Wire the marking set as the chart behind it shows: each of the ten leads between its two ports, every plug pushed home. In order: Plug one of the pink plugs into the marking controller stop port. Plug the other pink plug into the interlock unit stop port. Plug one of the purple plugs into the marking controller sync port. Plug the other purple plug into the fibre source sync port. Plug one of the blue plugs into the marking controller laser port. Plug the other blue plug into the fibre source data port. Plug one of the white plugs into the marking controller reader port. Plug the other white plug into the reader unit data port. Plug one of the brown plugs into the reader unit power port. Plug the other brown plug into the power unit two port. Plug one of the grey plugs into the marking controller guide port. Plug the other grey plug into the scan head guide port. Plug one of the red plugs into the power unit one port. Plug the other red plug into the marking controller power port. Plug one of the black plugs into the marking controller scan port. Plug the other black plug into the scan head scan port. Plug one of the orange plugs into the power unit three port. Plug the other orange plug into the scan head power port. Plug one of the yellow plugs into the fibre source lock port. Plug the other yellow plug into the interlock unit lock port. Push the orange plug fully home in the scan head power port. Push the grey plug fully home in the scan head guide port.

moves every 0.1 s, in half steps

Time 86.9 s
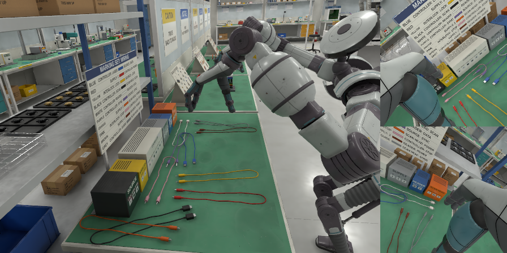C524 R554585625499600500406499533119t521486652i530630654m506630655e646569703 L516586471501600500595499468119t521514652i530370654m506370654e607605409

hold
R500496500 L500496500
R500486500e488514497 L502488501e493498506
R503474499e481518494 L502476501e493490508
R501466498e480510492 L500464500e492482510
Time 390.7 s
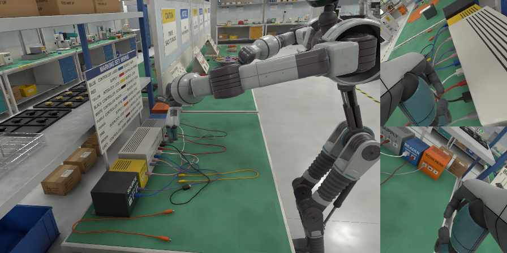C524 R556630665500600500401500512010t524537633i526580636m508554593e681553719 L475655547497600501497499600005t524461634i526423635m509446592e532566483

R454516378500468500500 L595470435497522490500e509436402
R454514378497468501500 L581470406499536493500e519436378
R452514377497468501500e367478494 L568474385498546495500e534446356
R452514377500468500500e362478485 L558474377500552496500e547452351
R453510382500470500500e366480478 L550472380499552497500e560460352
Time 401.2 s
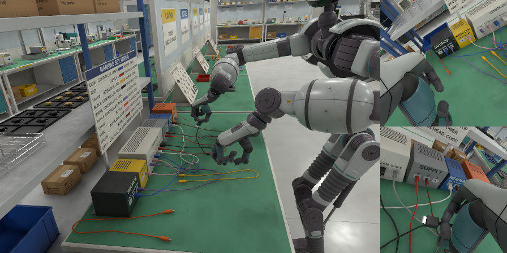C524 R509645584500600499425501566000t524546633i528564635m509556578e573576672 L531629443500600499600500503010t524463633i526420636m509446593e649557376

R495518614503564497500e528518526
R495518614503564497500e524510525
R496518613503564497500e514480523
R495518614503564497500e504450521
R491514613501564496500e505454519
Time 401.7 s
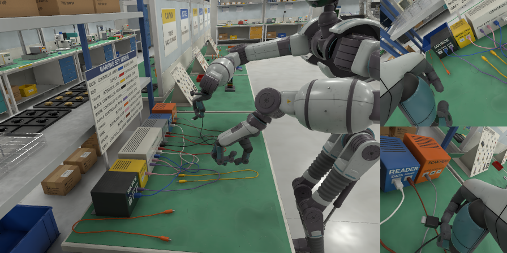C524 R508649613500600499472501596000t524546633i528564635m509556578e578573679 L531629443500600499600500503010t524463633i526420636m509446593e649556376

R491518613501564496500e513486520
R488522610501560498500e517510518
R483524605503556499500e515516510
R477528588503546499500e508518501
R475534563501534498500e497518490
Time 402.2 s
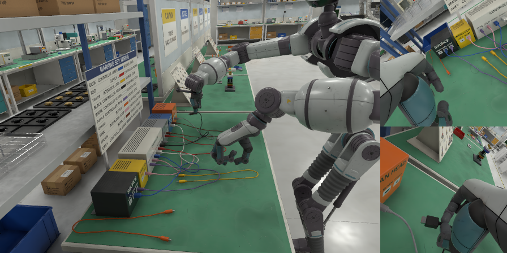C524 R504654641501600499523501597000t524546633i528564635m509556578e582573683 L531629443500600499600500503010t524463633i526420636m509446593e649556376

R477534536500520500500
R479522515502508501500
R488514504502502501500
hold
hold
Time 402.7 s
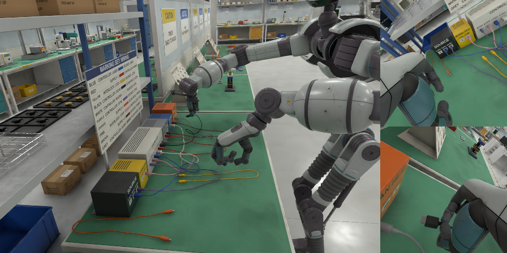C524 R500660646501600499533501595000t524546633i528564635m509556578e581576681 L531629443500600499600500503010t524463633i526420636m509446593e649556376

hold
hold
R500500500
hold
R490502503500500504500
R479504504501502509500
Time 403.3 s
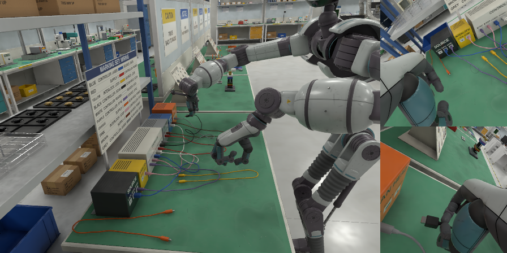C524 R498660646499600499532501595000t524546633i528564635m509556578e581576681 L531629443500600499600500503010t524463633i526420636m509446593e649556376

R465508505503504514500
R456510508505506519500
R455510505505506519500
R460506508504504517500e491500490
R472504506503502514500
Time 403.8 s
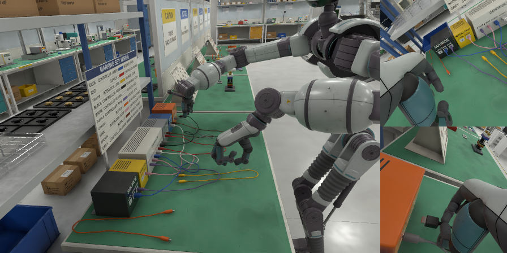C524 R488662648486599502536503593000t524546633i528564635m509556578e578578678 L531629443500600499600500503010t524463633i526420636m509446593e649556376

R483502504503502510500
R493502501
hold
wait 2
R496502500499500502500
R489502500499498502500
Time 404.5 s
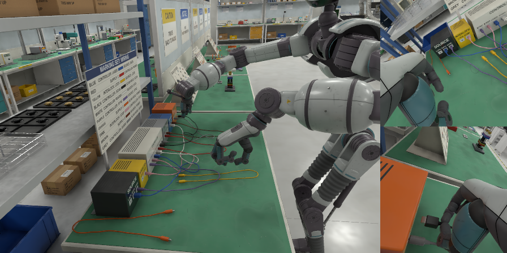C524 R485662648481598503537504593000t524546633i528564635m509556578e578578677 L531629443500600499600500503010t524463633i526420636m509446593e649556376

R482502501
R480502503
R484502502
R490502503
R493500501i501493496
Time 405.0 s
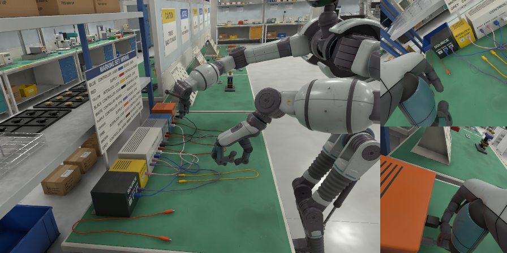C524 R482663649481598503536504593000t524546633i528564635m509556578e576579675 L531629443500600499600500503010t524463633i526420636m509446593e649556376

hold
hold
hold
R486500503t502511495i503489493m500499502
R479500504t503517491i504483489
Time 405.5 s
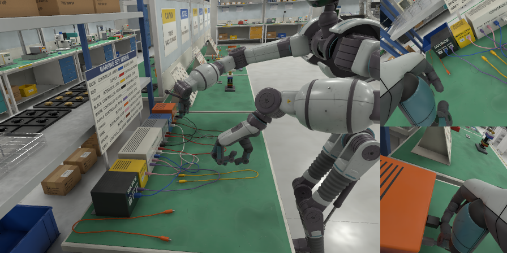C524 R481663649481598503536504593000t524546633i528564635m509556578e576579675 L531629443500600499600500503010t524463633i526420636m509446593e649556376

R473500504t504520489i505481487m500500501
R471500503
R475502503i505480486m500501499
Rt507520489m500500499
hold
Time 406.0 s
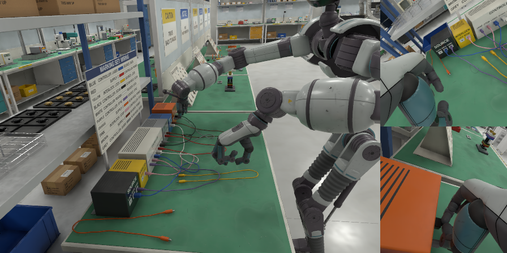C524 R479662649481598503536504593000t520547633i528564635m509556579e575579673 L531629443500600499600500503010t524463633i526420636m509446593e649556376

hold
R493504501e497492501
R500504500
R503504499
hold
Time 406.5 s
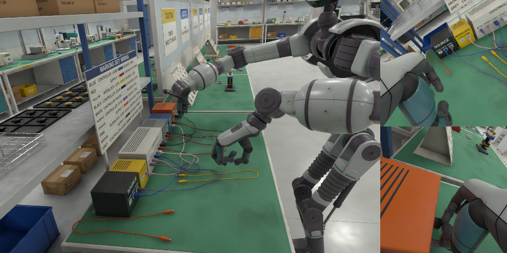C524 R479662649480598503536504593000t520547633i528564635m509556579e575578674 L531629443500600499600500503010t524463633i526420636m509446593e649557376

hold
hold
R500500500500500500500
hold
hold
hold
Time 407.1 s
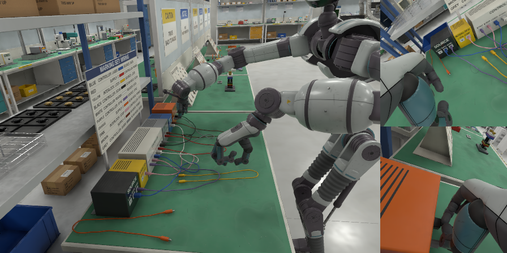C524 R479662649481598503536504593000t520547633i528563635m509556579e575578674 L531629443500600499600500503010t524463633i526420636m509446593e649557376

R501502498t507519489i504482487 L481508499500512500500
Rt505510494i502493493m500499505 L460518497500528500500
Rt504497498i499508498m500499511 L432530496501544498500
Rt504490500i498516500m500501510 L413536495501556498500
R502496501t503488501i497517501m500500508 L407536495502560501500
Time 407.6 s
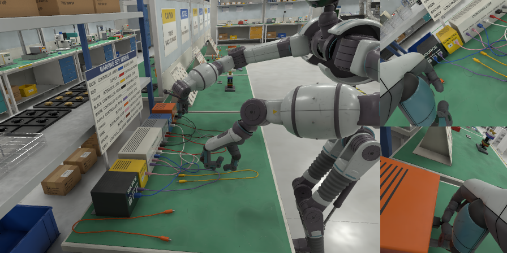C524 R479663649481598503536504593000t522546632i528567633m509554586e575578674 L521633442501600499598499480010t524463633i526420636m509446593e638554377

R502488501t502489502i498511502m500500505 L412534495502556501500
R509478499499500497500t500496501i499503501 L418532495502552501500
R521466496500500496500t500501500i500499500 L421530494499550502500
R529460497500500496500 L422530495499550502500
R547460495498498488500e517476526 L420532496500554500500
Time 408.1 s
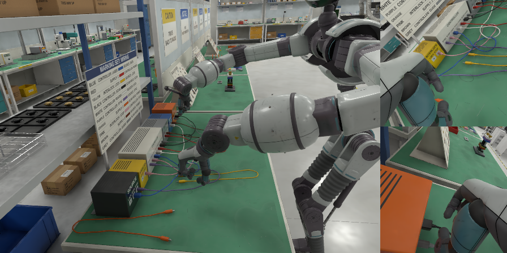C524 R482657648482598503536504593011t524536634i526580635m509555593e577576677 L499642441500600499577499436010t524463633i526420636m509446593e613552382

R573464495496496479500e521476532 L415536496500556500500
R592466501497486475500e538476545 L408540498500558500500
R604470520500468478500e563472569 L408548498500560500500
R608466542500452485500e591460589 L414556500500558500500
R612466558499438491500e620454602 L437574501497544501500
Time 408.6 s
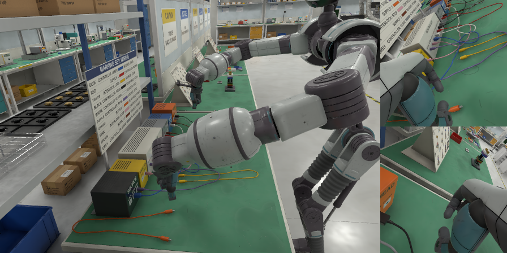C524 R507647651498600501516499599010t524537633i526580635m509555593e590568692 L474655439501600501530500405010t524463633i526420636m509446593e580558399

R609462566499430497500e646452604 L461578500497526501500
R606462564498430499500e660456595 L486564497497512501500
R603462561498434499500e668460581 L497538497
R595466558498436499500e674466566 L501518496
R592470556498438499500e683470554
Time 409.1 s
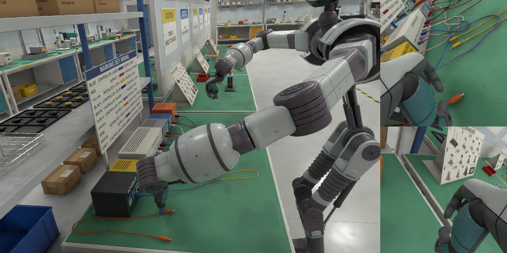C524 R534638667499600500457499590010t524537633i526580635m509555593e631557715 L469669439501600500518500402010t524463633i526420636m509446593e569567409

R587468557498438499500
R589470557498438499500
R589468557498440499500
R589468557498440499500
R583470555497442501500
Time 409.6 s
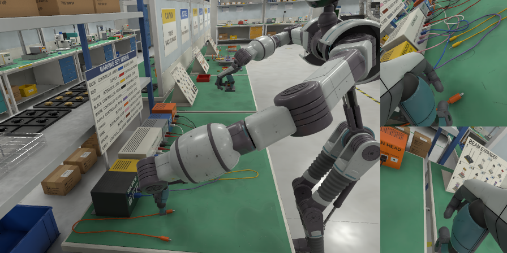C524 R557630681500600501416500554010t524537633i526580635m509555593e679552720 L469669439500600500518500402010t524463633i526420636m509446593e569567408

R565476543497454501500
R540484529497470501500
R516494515498486499500
hold
hold
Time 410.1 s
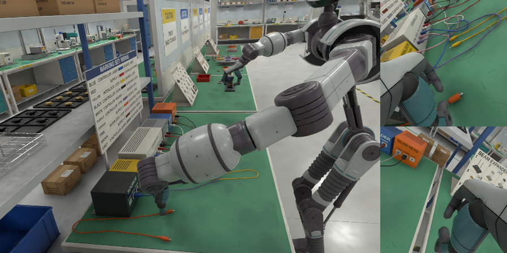C524 R566627688500600500405500532010t524537633i526580635m509555593e699550716 L469669439500600500518500402010t524463633i526420636m509446593e569567408

R500500500
hold
hold
hold
L500500500
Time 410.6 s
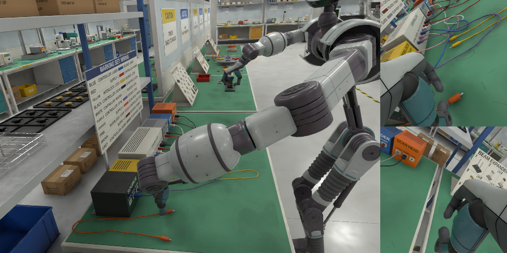C524 R566627688500600500405500532010t524537633i526580635m509555593e699550716 L469669439500600500518500402010t524463633i526420636m509446593e569567408

hold
hold
hold
L501510498
L501522498
R500500500 L501530498
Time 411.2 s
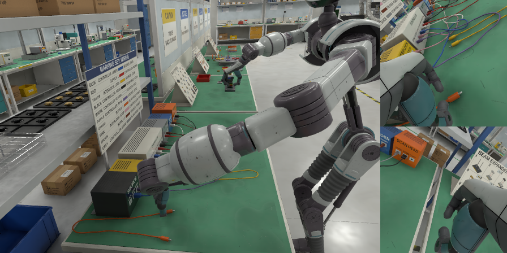C524 R566627688500600500405500532010t524537633i526580635m509555593e699550716 L469670439500600500518500402010t524463633i526420636m509446593e569568409

L498528499
L498520499500498500500
L498514499
hold
L500502500
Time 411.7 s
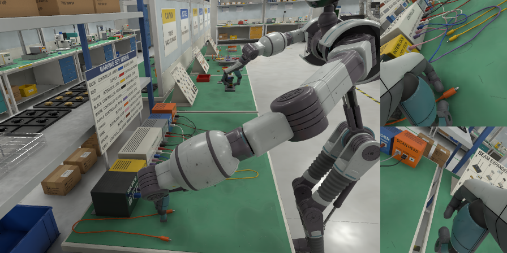C524 R566627688500600500405500532010t524537633i526580635m509555593e699550716 L469675439501600500519500402010t524463633i526420635m509446593e568571410

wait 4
L498502499
hold
hold
L500502500
hold
Lt500497500i500502500
Lt500494500i500505500
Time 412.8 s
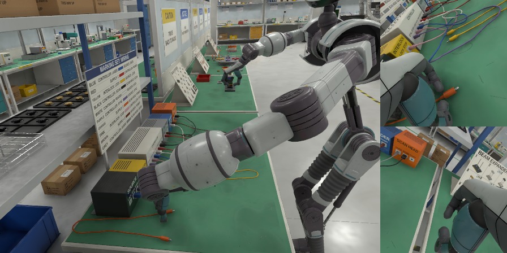C524 R566627688500600500405500532010t524537633i526580635m509555593e699550716 L469675439500600500519500402008t524462633i526421635m509446593e568571410

hold
Li500505500
Lt500498500i500505500
Lt500498500
Lt500497500i500504501
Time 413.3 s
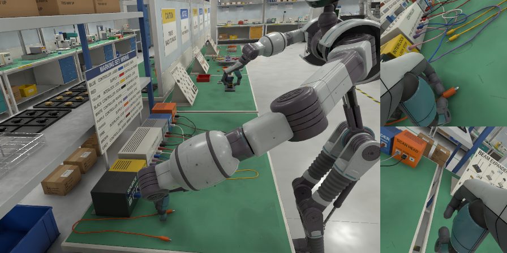C524 R566627688500600500405500532010t524537633i526580635m509555593e699550716 L469675439501600500519500402000t524457633i527429635m509446593e568571410

Lt500497500i500504501
Lt500496500i500504501
Lt500500499i500501499
Lt501498498i501502498m500500499
Lt501496497i501504497m500501496
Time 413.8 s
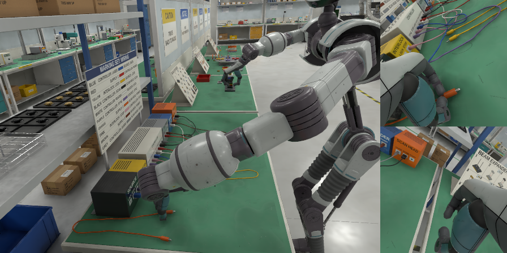C524 R566627688500600500405500532010t524537633i526580635m509555593e699550716 L469676439501600500519500402000t524454633i528431635m509446592e568571410

L500500500
L500492500t500498499i500502499m500500496
L500482500m500500496
L500462500m500500496
L506448502i500502500m500500496e514468482
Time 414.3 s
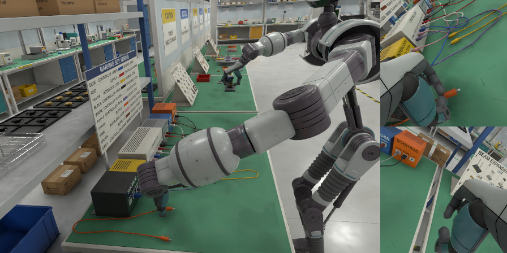C524 R566627688500600500405500532010t524537633i526580635m509555593e699550716 L469670439500600500519500402000t524454632i528432634m509446585e569569409

L520432510502494501500m500499497e532454463
L537426519502488501500
L567440531500478500500m500499499
L590458545500472500500t501497499i501503498m500499498
L604470553503468499500t501496499i501504498m500499497
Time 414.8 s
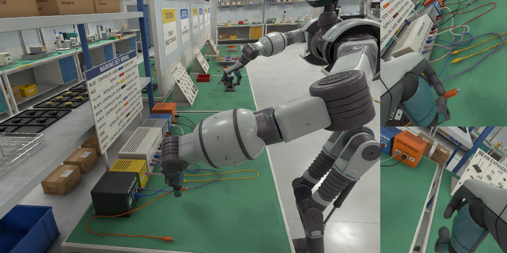C524 R566627688500600500405500532010t524537633i526580635m509555593e699550716 L484656447500600499535499406000t524454632i528432635m509445582e585558395

L605476555503466499500e599470443
L603480559503466499500t501495499i501505498m500500498e592476453
L603482561502466501500t501494498
L596484562502466501500i501506497m500500499
L586488565503468499500
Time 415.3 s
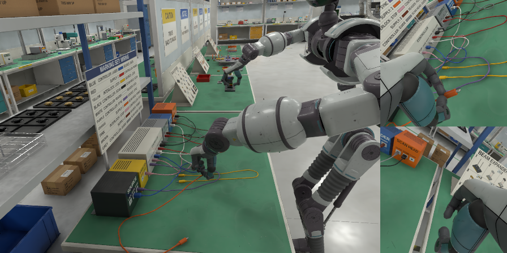C524 R566627688500600500405500532010t524537633i526580635m509555593e699549716 L508651461500600499560499420000t524453633i528433635m509444580e609553383

L574488569503468499500
L565492569503468499500m500500499
L558494571503468499500
L552494575503466499500
L548496580500466500500
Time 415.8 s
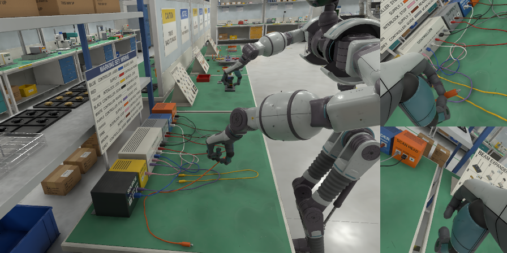C524 R566627688500600500405500532010t524537633i526580635m509555593e699549716 L526648481500600501582500443000t524453633i528433635m509444578e614553381

L546498590500464500500
L541500601500460500500e415514535
L527500610502456501500e385518551
L507502615502456501500e358524574
L498502618500456500500
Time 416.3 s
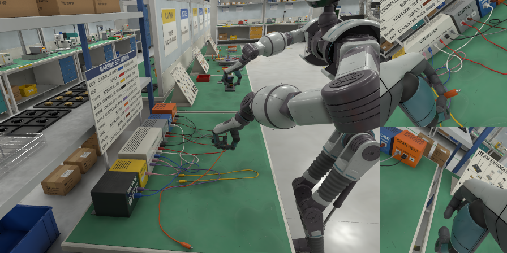C524 R566627688500600500405500532010t524537633i526580635m509555593e699550716 L533648508500600501597500476000t524453633i528433635m509444578e591558391

L502502619500458500500
L517504619498458499500e353546630
L534504613498458499500e366550644
L545506609498454499500e379558656
L540508604498450499500e394566666
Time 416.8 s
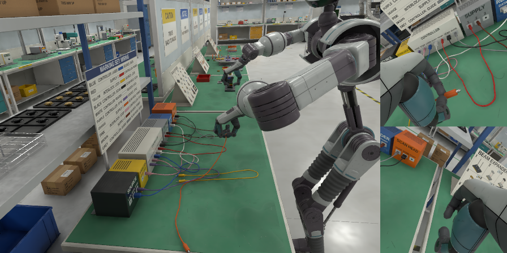C524 R566627688500600500405500532010t524537633i526580635m509555593e699550716 L539649534500600502599500511000t524453633i528433635m509444578e556570424

L525510603498444499500e413572674
L497508604498440499500e426552679
L470508607498436499500e431510681
L446508601499432497500e440472674
L430508595499432497500e454452658
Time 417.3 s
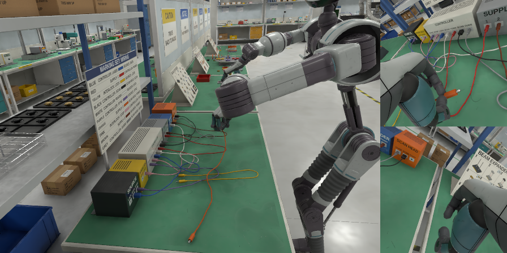C524 R566627688500600500405500532010t524537633i526580635m509555593e699550716 L534651563500600501575500566000t524453633i528433635m509444578e536577468

L419508584499432497500e467444642
L411508576498432499500e476438635
L404506571499432502500e485442628
L404508571499434502500e499480616
L408512568497440501500e508500613
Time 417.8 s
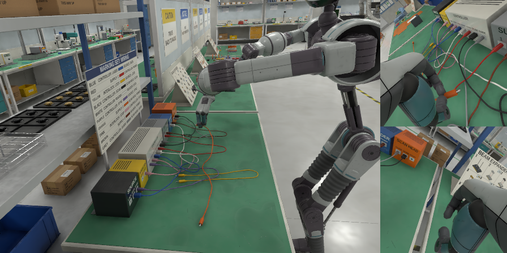C524 R566627688500600500405500532010t524537633i526580635m509555593e699550716 L511654583500600499523501597000t524453633i528433635m509444578e531565502

L411518561495446502500e514502620
L420524548487460506500e522516617
L435530532480476507500e532548603
L459530516480490507500e529550577
L476522506484498507500
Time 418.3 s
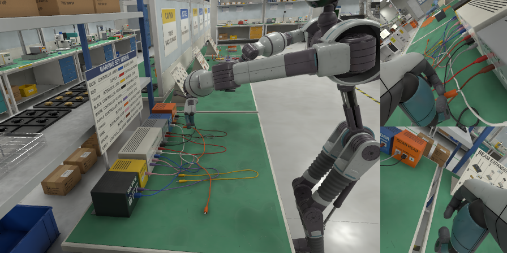C524 R566627688500600500405500532010t524537633i526580635m509555593e699550716 L494661592499599485497515599000t524453633i528433635m509444578e537573530

L488512497
L494504498497502503500
L499502497
hold
hold
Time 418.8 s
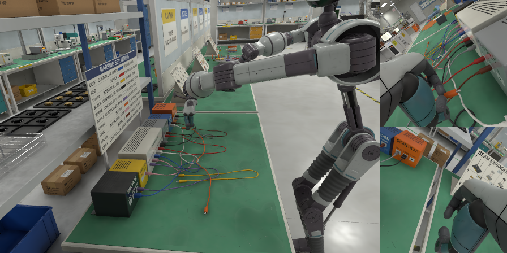C524 R566627688500600500405500532010t524537633i526580635m509555593e699550716 L493662591497598482497517598000t524453633i528433635m509444578e539574534

L491502501
L480504501e506512507
L467508502e512522513
L459512501502502501500e512528518
L460512503501502503500e514526519
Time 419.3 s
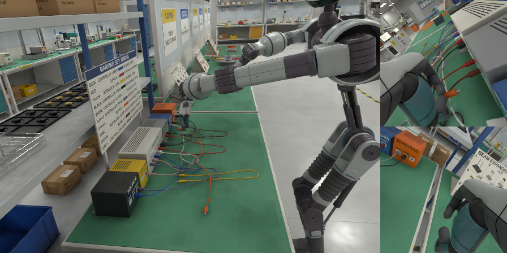C524 R566627688500600500405500532010t524537633i526580635m509555593e699550716 L486663592497599483498517599000t524453633i528433635m509444578e541578537

L466510504
L478508502
L485502500e506508507
L493500501e504510501
L498502499e503506499
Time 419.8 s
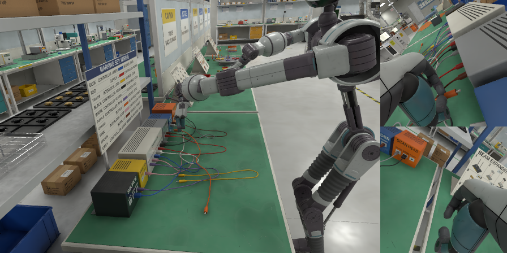C524 R566627688500600500405500532010t524537633i526580635m509555593e699550716 L481665592496598483498517599000t524453633i528433635m509444578e543581540

hold
hold
hold
hold
L495500502
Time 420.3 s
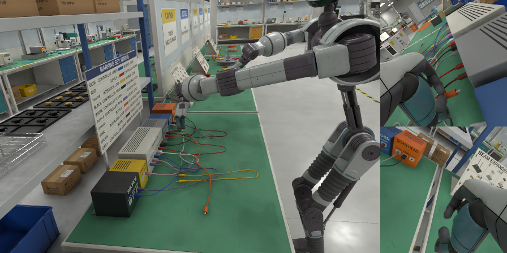C524 R566627688500600500405500532010t524537633i526580635m509555593e699550716 L481665592496598483498517599000t524453633i528433635m509444578e543581540

L490500503
L486500503
L481500503
L479500504
L478500506
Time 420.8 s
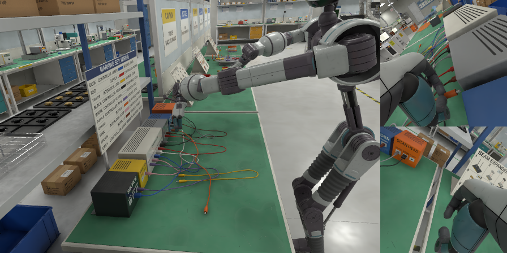C524 R566627688500600500405500532010t524537633i526580635m509555593e699550716 L477665593496598483498517599000t524453633i528433635m509444578e545581545

L479500504
L483500504
L487498501
L491498501
hold
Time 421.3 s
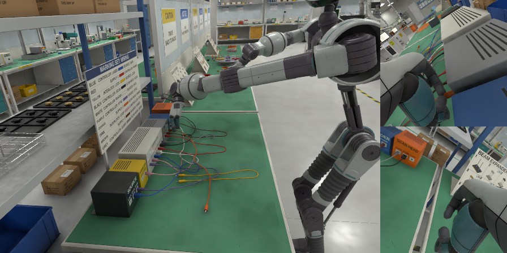C524 R566627688500600500405500532010t524537633i526580635m509555593e699550716 L474665594496598483498517599000t523453633i528433635m509444578e548582551

L496500500
hold
hold
L489500500t502493497i501507496
L482500501t502490495i502510494
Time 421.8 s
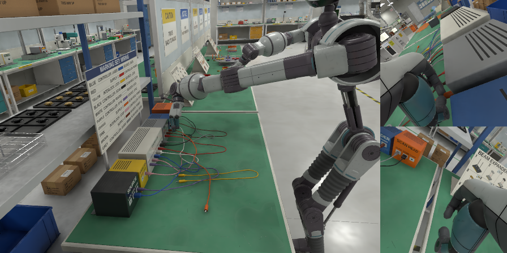C524 R567627688500600500405500532010t524537633i526580635m509555593e699550716 L473665594496598483498517599000t523452633i528433635m509444578e549582552

L478500502
L477500504i502511494
L482500501
Lt504491496
hold
